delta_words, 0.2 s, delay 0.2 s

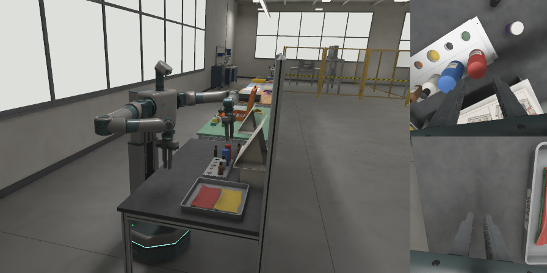R -202 674 1589, -1 100 0, 91 0 -41, 20. L 199 623 2036, 8 99 -7, 59 1 81, 53. Base. Camera 832, 1 29 96, 100 -3 0

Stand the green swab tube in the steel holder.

R right 0 tipaway 0 L right 47 down 3 away 99 tipnear 1 ccw 12 tipright 2 B500500500
